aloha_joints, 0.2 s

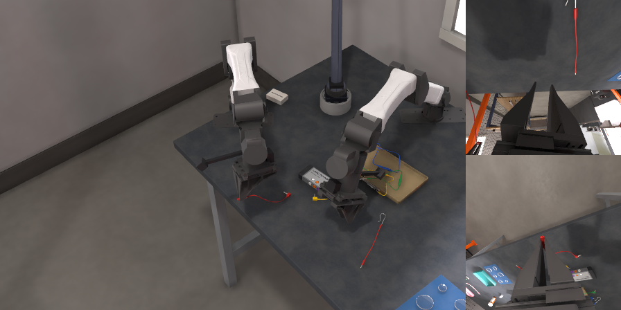R joints 9 28 65 74 90 -105, 518 -272 150, 22 3 -98, -89 -40 -21, 6. L joints 34 52 42 58 90 -23, 527 1 72, 38 -27 -89, 81 56 17, 27. Camera 1558 -123 1343, -70 -11 -70, -6 99 -9
[0.599, 0.916, 0.730, 1.017, 1.564, -0.401, 0.35, 0.156, 0.491, 1.130, 1.298, 1.576, -1.835, 0.08]

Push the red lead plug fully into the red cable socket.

[0.535, 0.946, 0.689, 0.938, 1.562, -0.253, 0.35, 0.156, 0.491, 1.130, 1.298, 1.576, -1.835, 0.00]
